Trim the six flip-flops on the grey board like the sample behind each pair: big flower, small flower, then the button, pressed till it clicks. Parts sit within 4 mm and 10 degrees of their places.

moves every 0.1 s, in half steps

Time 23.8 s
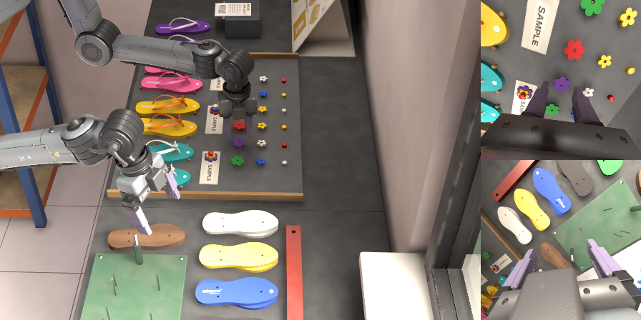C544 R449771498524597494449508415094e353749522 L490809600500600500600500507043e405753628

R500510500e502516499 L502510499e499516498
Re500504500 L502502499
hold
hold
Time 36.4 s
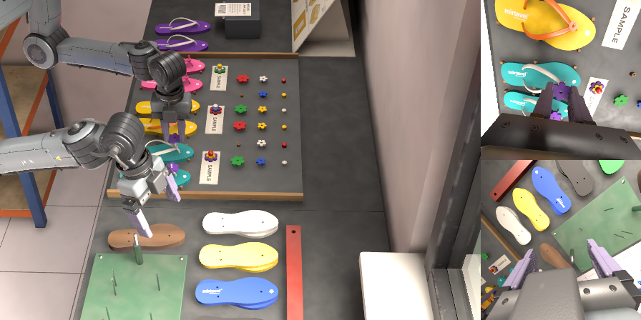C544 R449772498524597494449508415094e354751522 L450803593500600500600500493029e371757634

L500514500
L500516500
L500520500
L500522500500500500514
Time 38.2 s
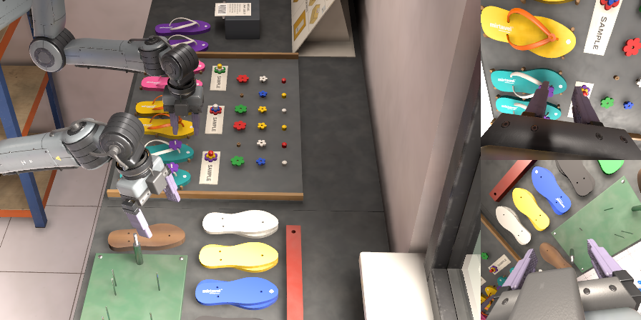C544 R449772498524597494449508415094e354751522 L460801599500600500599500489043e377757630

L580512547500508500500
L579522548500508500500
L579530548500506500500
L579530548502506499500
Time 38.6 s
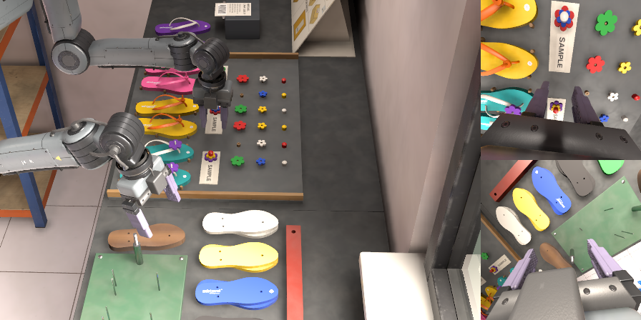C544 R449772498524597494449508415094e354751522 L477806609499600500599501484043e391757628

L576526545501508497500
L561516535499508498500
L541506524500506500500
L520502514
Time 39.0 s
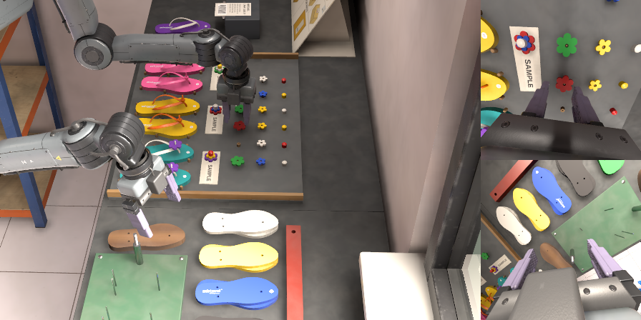C544 R449772498524597494449508415094e354751522 L490810617500600500598500479043e403756630

hold
L501500502
L500500500
hold
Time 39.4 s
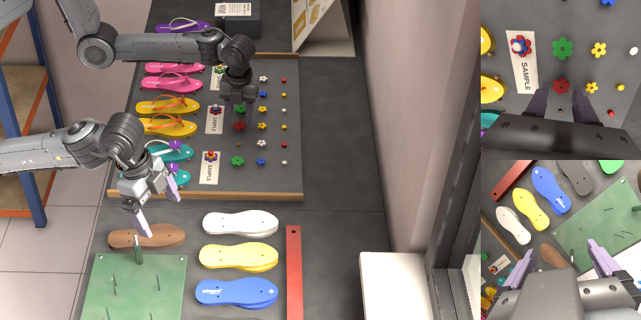C544 R449772498524597494449508415094e354751522 L492810618500600500598500478043e404756631

hold
hold
hold
L500514500
L500528500
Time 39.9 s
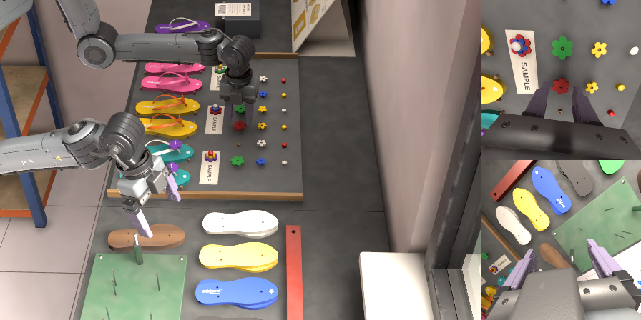C544 R449772498524597494449508415094e354751522 L492811618500600500598500478043e404756631

L500524500
L500516500
hold
hold
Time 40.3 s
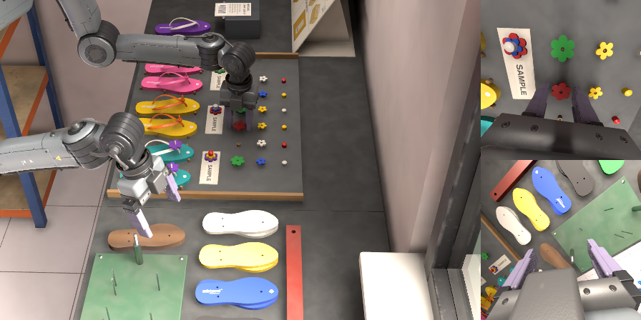C544 R449772498524597494449508415094e354751522 L492815618500600500598500478043e404756633

L500500500500500500482
hold
hold
hold
hold
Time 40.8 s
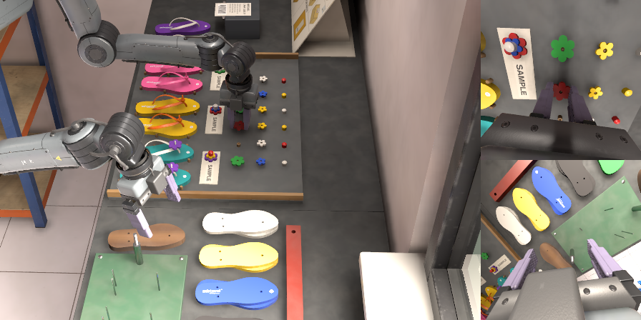C544 R449772498524597494449508415094e354751522 L492815618500600500598500478029e404756633

hold
hold
L500500500500500500495
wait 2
L500488500
L498476501
L484472500500498500500
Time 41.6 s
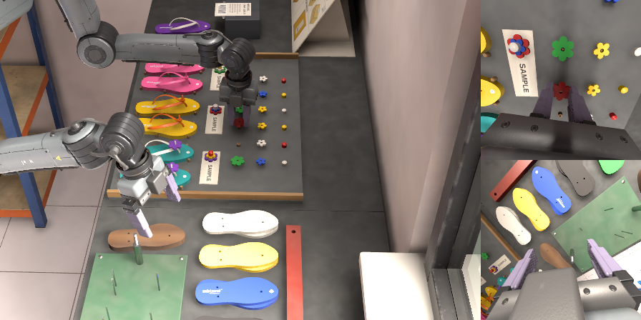C544 R449772498524597494449508415094e354751522 L492812618500600500598500478029e404756632

L467470499500496500500
L444462501500494500500
L428454502500492500500
L421460501500492500500
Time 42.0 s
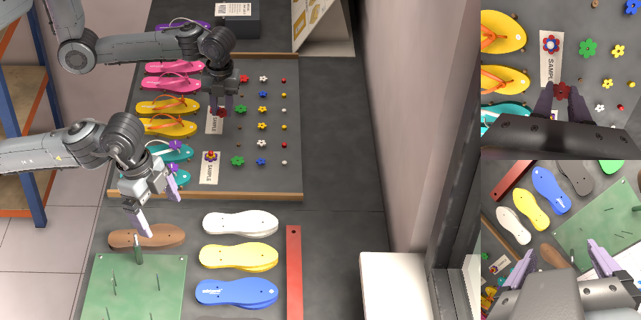C544 R449772498524597494449508415094e354751522 L478803618501600500599499483029e392757628

L419474502501492502500
L419488502501492502500
L421498501501492502500
L430504501498492501500
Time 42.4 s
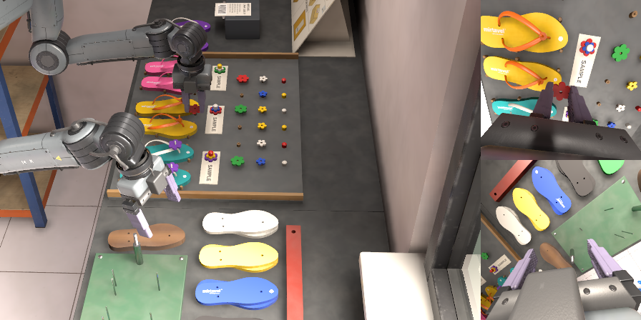C544 R449772498524597494449508415094e354751522 L460800619500600500599500490029e375757627

L442506500498494501500e440490518
L459508502500494500500e457492529
L473508502e471494522
L486506499
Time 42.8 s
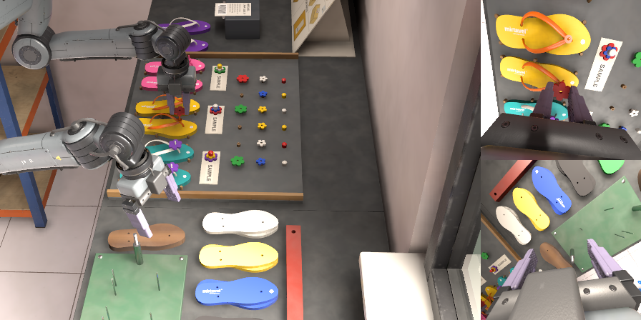C544 R449772498524597494449508415094e354750522 L452802619500600500600500493029e364755631

L495502499
hold
L500500500
L500500500500498500500
hold
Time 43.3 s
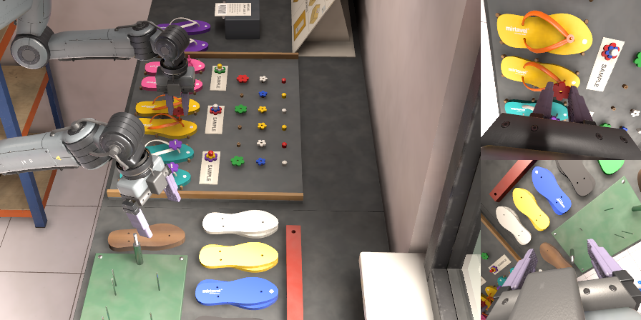C544 R449772498524597494449508415094e354750522 L452802619500600500600500493029e363755632

hold
L500506500
L500510500
L500512500
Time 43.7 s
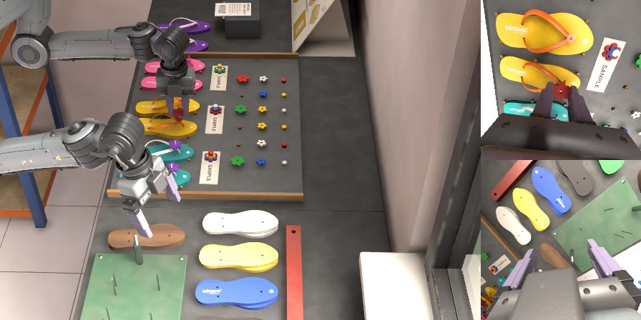C544 R449772498524597494449508415094e354750522 L452803619500600500600500494029e363755632

L500514500
L500520500
L500524500500500500514
L500516500
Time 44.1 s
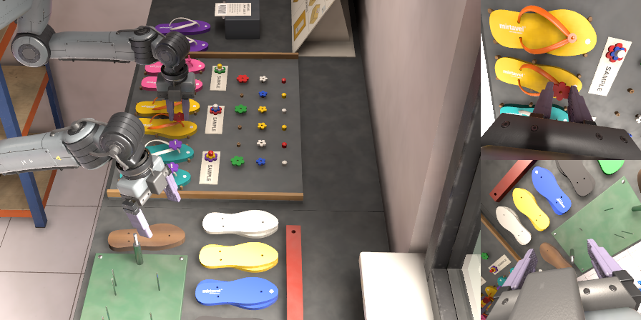C544 R449772498524597494449508415094e354750522 L452807619500600500600500494029e363755634

hold
hold
hold
hold
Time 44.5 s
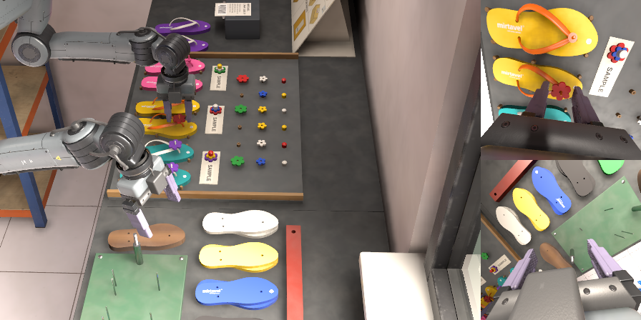C544 R449772498524597494449508415094e354750522 L452808619500600500600500494043e363755634

hold
hold
L500484500
L501470502
L508468509500504500500
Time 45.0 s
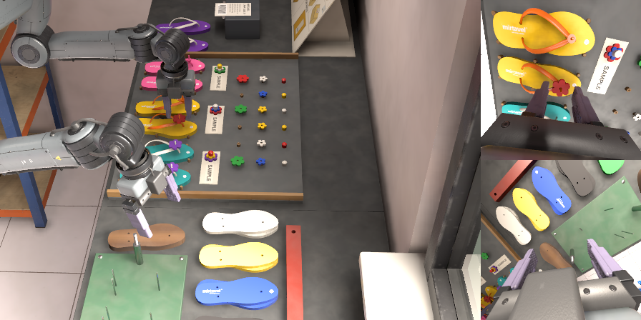C544 R449772498524597494449508415094e354750522 L452804619500600500600500493043e363755633

L520474521500508500500
L540486546500512500500
L561496568500516500500
L570500579500518500500
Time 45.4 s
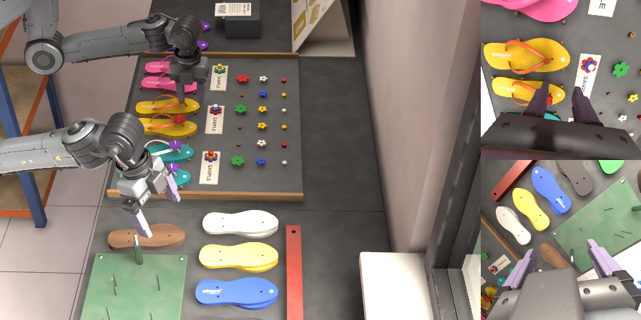C544 R449772498524597494449508415094e354750522 L462801631500600499599500483043e371756627

L570504579500520500500
L568512580502520499500
L569520582502518499500
L569524582502518499500
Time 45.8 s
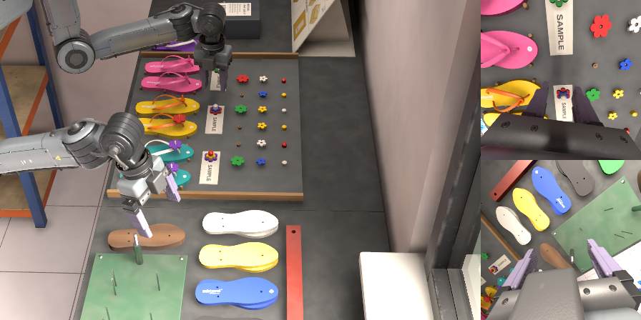C544 R449772498524597494449508415094e354750522 L477805649500600499595500469043e389757629

L568526580502518499500
L568524580502518499500
L566520577500518500500
L554510561500518500500
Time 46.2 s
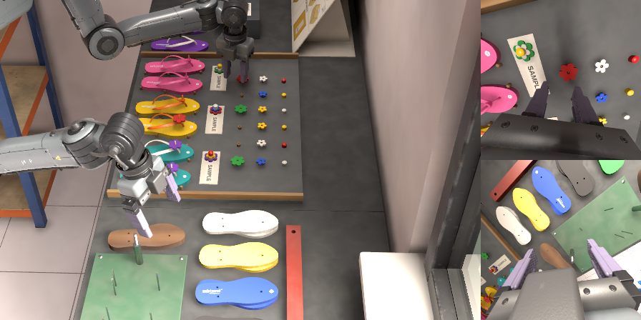C544 R449772498524597494449508415094e354750522 L492810666499600499589500455043e406755639

L537504541502514499500
L517502520502508499500
L504502507
hold
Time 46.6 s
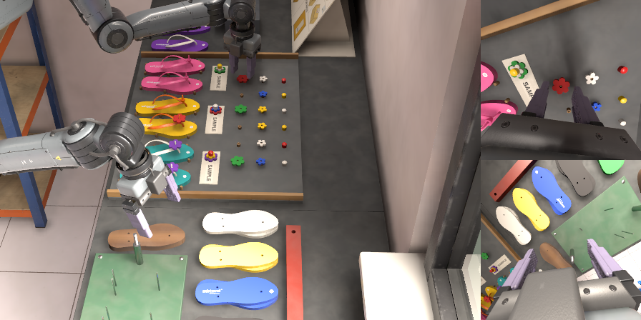C544 R449772498524597494449508415094e354750522 L495810670500600500587500451043e411753644

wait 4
L498500501
hold
hold
hold
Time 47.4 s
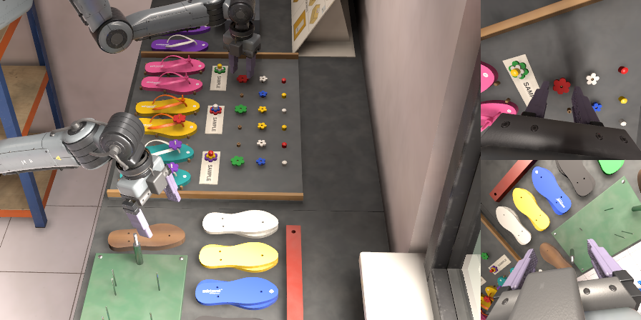C544 R449772498524597494449508415094e354750522 L495810671500600500587500451043e411753644

L500514500
L500526500
L500524500
L502516499
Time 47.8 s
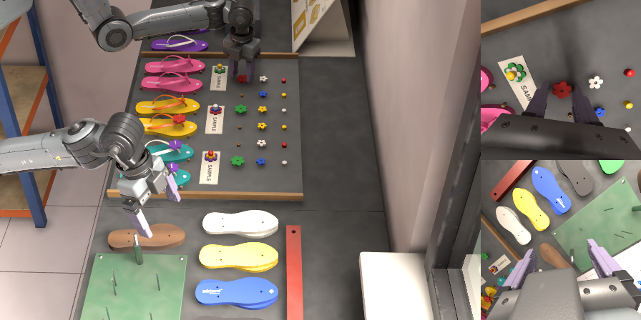C544 R449772498524597494449508415094e354750522 L495814671500600500587501451043e411753646

L502508499
hold
hold
L500500500499502498482
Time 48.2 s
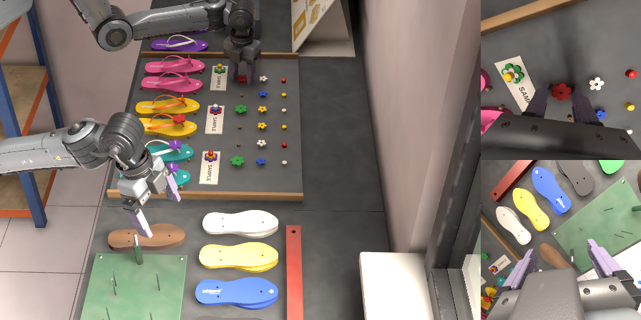C544 R449772498524597494449508415094e354750522 L495815671500600500587500451043e411753646

hold
L500500500500500500500
hold
hold
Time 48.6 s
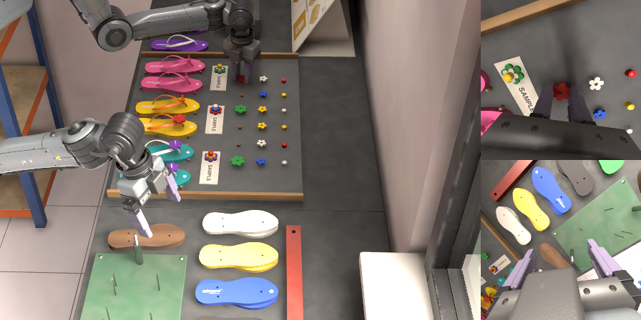C544 R449772498524597494449508415094e354750522 L495815671500600500587500450029e411753646

hold
hold
L500500500500500500495
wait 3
Le495504491
hold
hold
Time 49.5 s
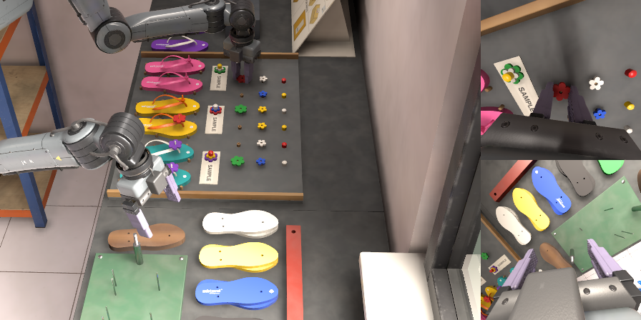C544 R449772498524597494449508415094e354751522 L495815670500600500587500450029e410754645

Le495502491
hold
hold
L498488501
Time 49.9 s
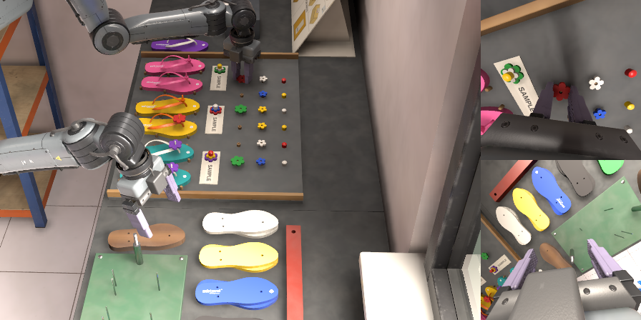C544 R449772498524597494449508415094e354751522 L495815671500600500587500450029e409754644

L497476499500498500500
L487474489500494500500
L471474480500488500500
L451468466500484500500e449512486
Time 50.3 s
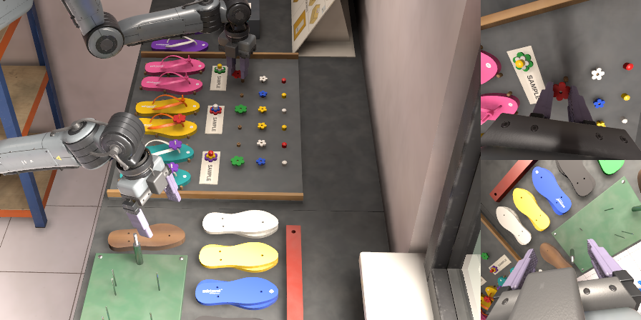C544 R449772498524597494449508415094e354751522 L491809668501600500590500456029e405755641

L437460454499482503500e433514490
L431462448499482503500e429512492
L431470453500482500500e428508493
L430482454500480500500
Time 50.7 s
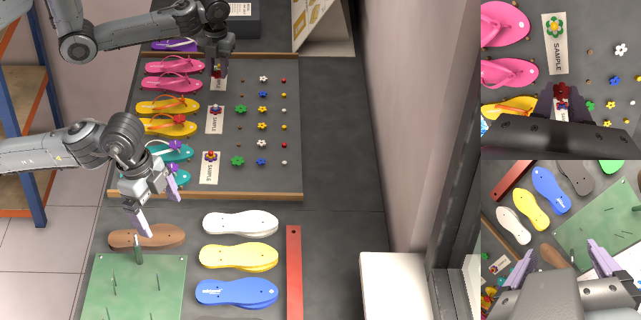C544 R449772498524597494449508415094e354751522 L476801657501600500595499469029e389758639

L429492452499480503500
L430498451498482501500
L433502452500482500500
L442504458500482500500
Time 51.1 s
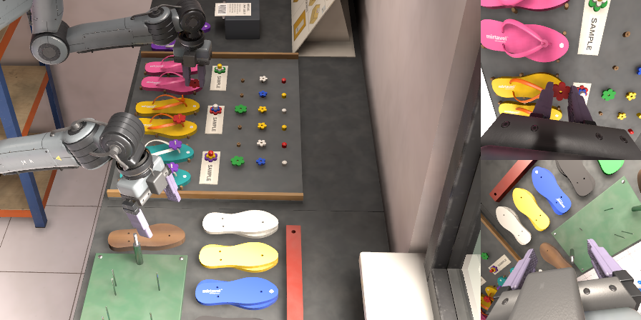C544 R449772498524597494449508415094e354750522 L460801646500600501599500483029e373757639

L451504466498484501500
L464506475498486501500
L475510482500490500500
L488506491
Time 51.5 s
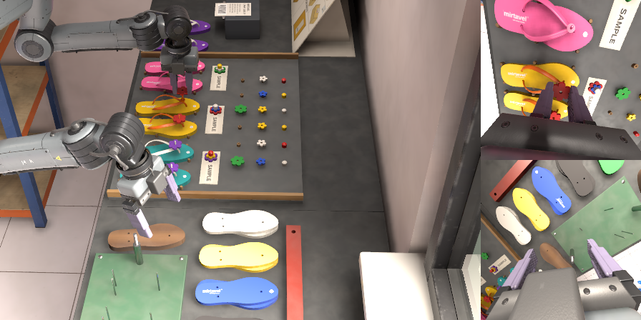C544 R449772498524597494449508415094e354750522 L454802641500600500600500492029e364755640

L495502496500498500500
hold
hold
hold
L500506500
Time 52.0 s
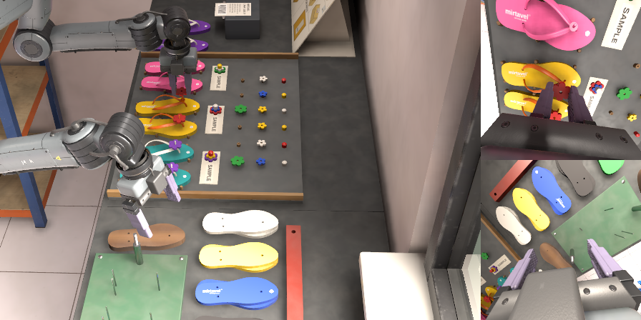C544 R449772498524597494449508415094e354751522 L453802640500600500600500493029e363755640

L500510500
L500512500
L501514502
L501520502
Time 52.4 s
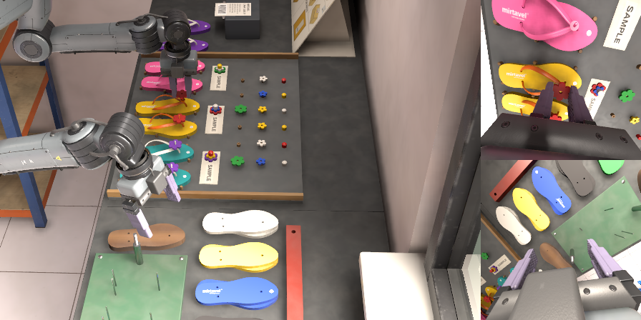C544 R449772498524597494449508415094e354751522 L453805640500600500600500493029e363755639

L499524498501500502514
L499516498
hold
hold
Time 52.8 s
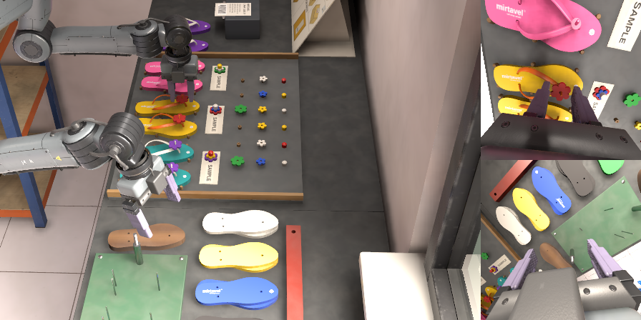C544 R449772498524597494449508415094e354751522 L453808640500600501600500493043e363755639

hold
hold
L500484500
L502470499
L508468490500498500500
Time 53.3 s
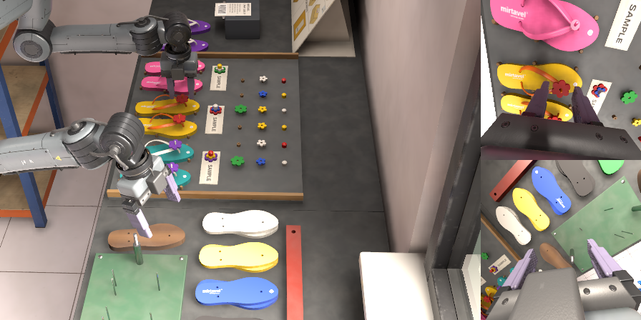C544 R449772498524597494449508415094e354750522 L453805640500600500600500493043e363755640

L514474477500496500500
L533484450500492500500e540508520
L551494422500488500500e564510517
L558502411500488500500e573510505
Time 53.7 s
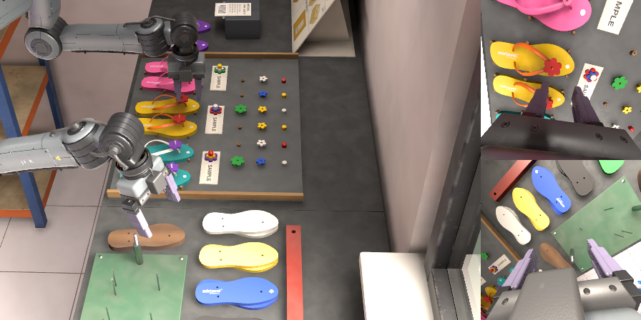C544 R449772498524597494449508415094e354750522 L460801630500600501600500499043e372756644

L557506409497488499500e575508492
L554512411497488499500e574506479
L556518412500488500500e572502465
L555524410500488500500e570498457
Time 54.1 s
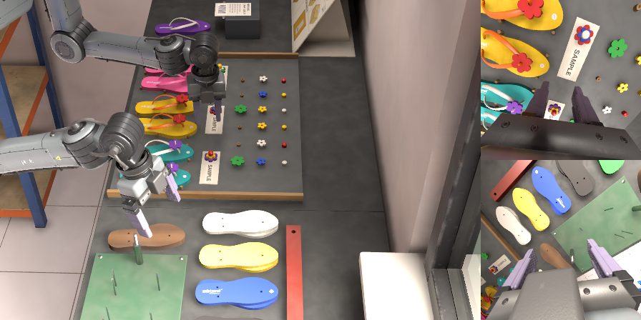C544 R449772498524597494449508415094e354751522 L473804610500600500600500509043e389758640

L555526410499488498500
L555524410499488498500
L553520414500488500500
L543512432500488500500
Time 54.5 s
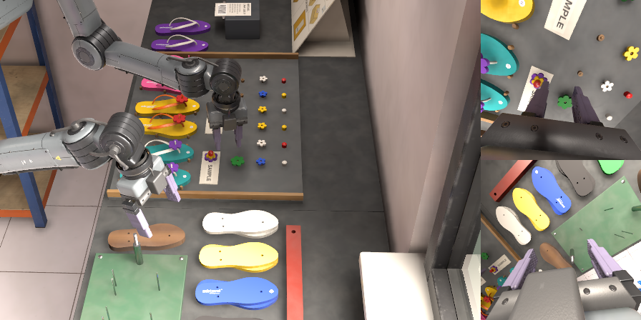C544 R449772498524597494449508415094e354751522 L485809590500600501598500518043e405755628

L528504455499490498500
L514502477
hold
hold
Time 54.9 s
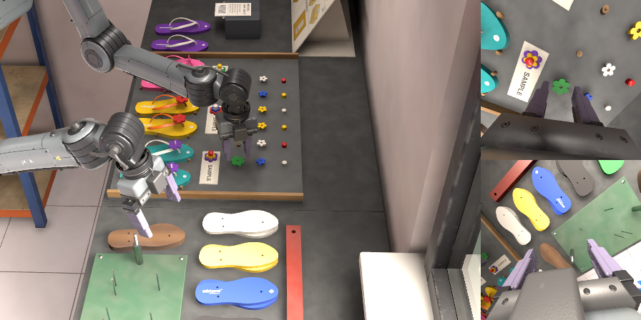C544 R449772498524597494449508415094e354750522 L489810583500600500597500523043e409753623

L500500500
hold
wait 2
L500514500
L500526500
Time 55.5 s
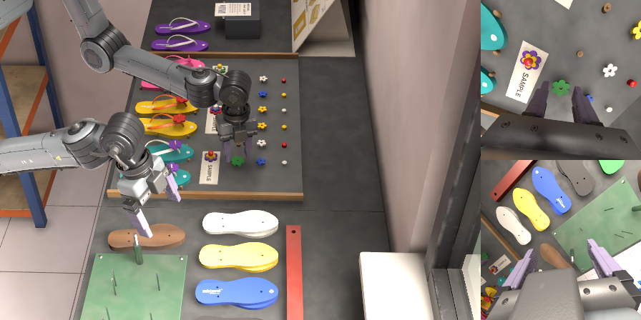C544 R449772498524597494449508415094e354750522 L489812583500600500597500523043e409753623

L500524500
L500516500
hold
L500502500
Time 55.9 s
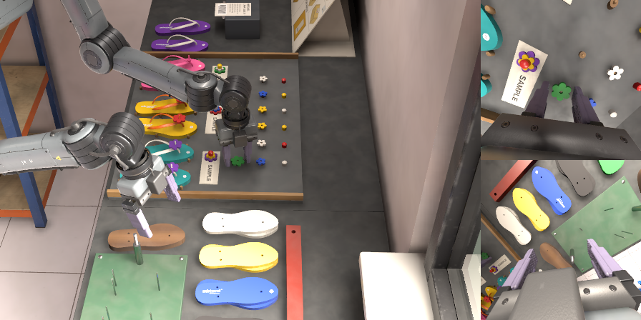C544 R449772498524597494449508415094e354750522 L489815583500600500597500523043e409753622

L500500500498500501482
hold
L500500500500500500500
hold
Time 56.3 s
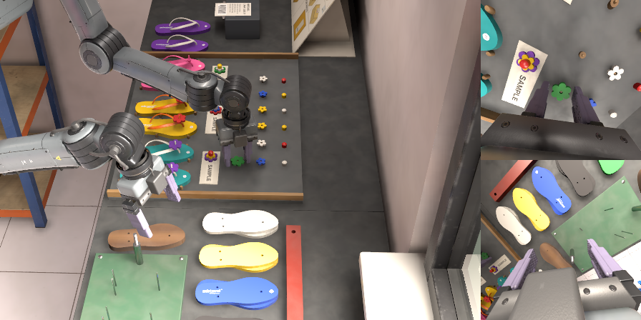C544 R449772498524597494449508415094e354750522 L489815583500600500597500523040e409753622

hold
hold
hold
hold
L500488500500500500495
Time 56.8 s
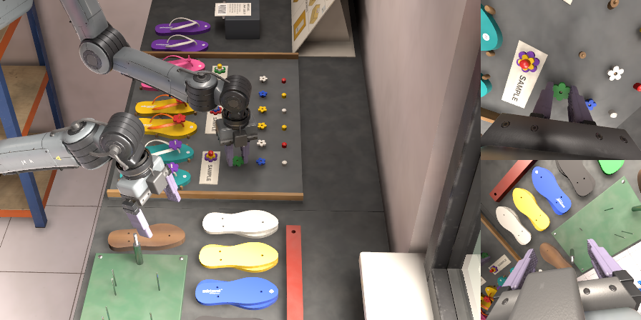C544 R449772498524597494449508415094e354750522 L489815583500600500597500523029e409753622

L499478503
L494478518500502500500
L485480537500504500500
L474476561500508500500
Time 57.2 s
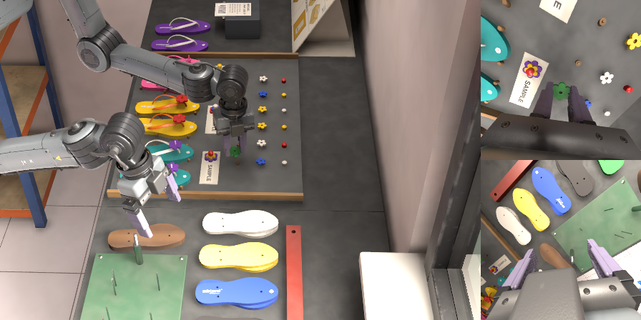C544 R449772498524597494449508415094e354750522 L487810589500600500598500520029e406754626

L466472579501508502500
L464470587501508502500
L464472587500508500500
L464476587500508500500
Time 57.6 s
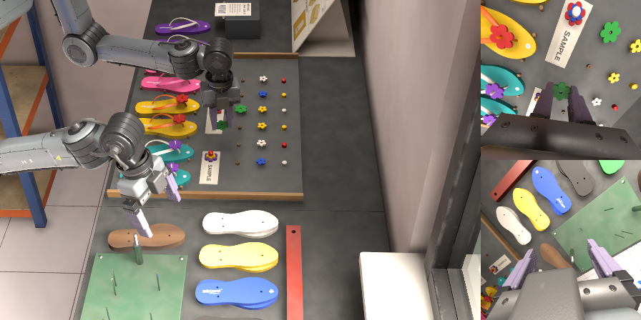C544 R449772498524597494449508415094e354750522 L479803608500600499599500514029e395757636

L464482587501508502500e455504537
L466486586501508502500
L466490586500508500500
L463496586500508500500
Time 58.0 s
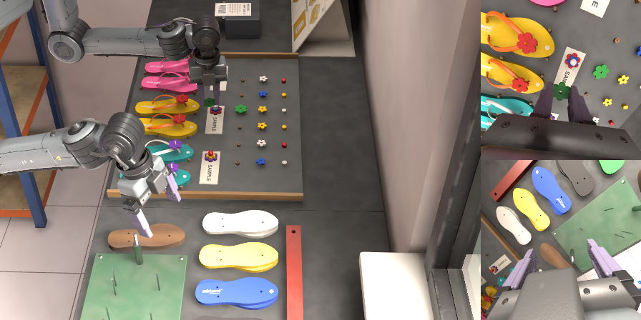C544 R449772498524597494449508415094e354751522 L471800628500600499600500508029e384758641

L463502586502508499500
L466502586502508499500
L464500587501508502500
L464500587501508502500
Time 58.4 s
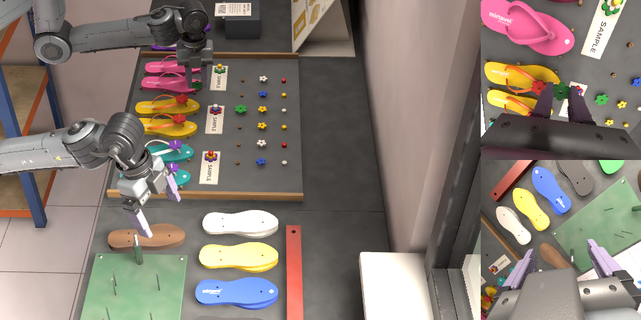C544 R449772498524597494449508415094e354751522 L463800647500600500600500501029e374757640

L465500585500508500500
L469502575500508500500
L475504562502508499500
L483508545502506499500
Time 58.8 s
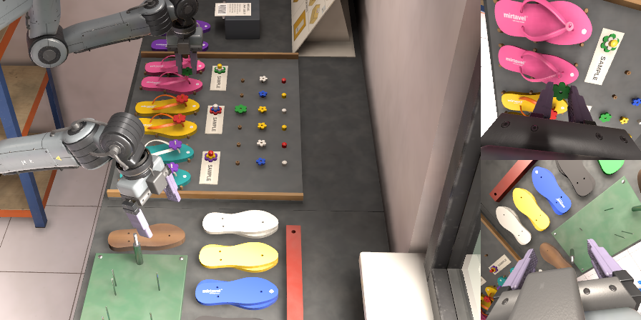C544 R449772498524597494449508415094e354751522 L456801663500600500600500495029e371757635

L488510531501504502500
L493506516
hold
L501500502
hold
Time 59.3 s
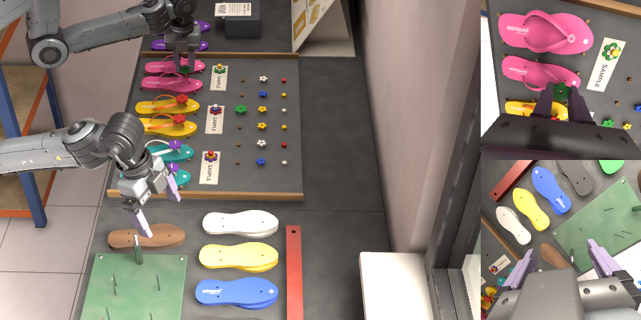C544 R449772498524597494449508415094e354751522 L455802666499600500600501494029e371757635

hold
hold
L500506500
L500510500
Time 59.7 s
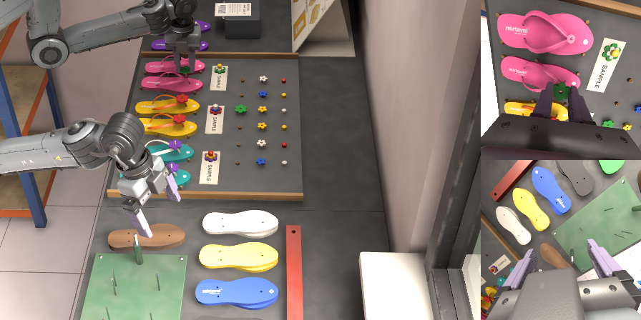C544 R449772498524597494449508415094e354751522 L455803666499600500600501494029e371757635

L500512500
L500514500
L500520500
L500524500499500498514
